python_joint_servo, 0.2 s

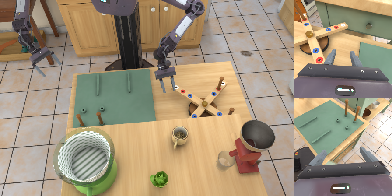R joints 81 76 -97 98 -40 25 -131, 528 -273 190, 31 64 -71, 92 -38 6, 110. L joints -23 61 -5 117 -1 -57 -101, 496 424 135, 68 39 -62, 49 -87 -1, 47. Torso joints 692. Camera 1347 530 1268, -55 -16 -82, -23 97 -3
right.servo_j([1.411, 1.325, -1.687, 1.705, -0.693, 0.438, -2.288])
right.gripper.move(0.110)
left.servo_j([-0.393, 1.068, -0.085, 2.050, -0.025, -0.994, -1.769])
left.gripper.move(0.047)
torso.move(0.692)

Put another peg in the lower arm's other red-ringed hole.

left.servo_j([-0.196, 1.028, -0.278, 2.019, -0.012, -0.975, -1.848])
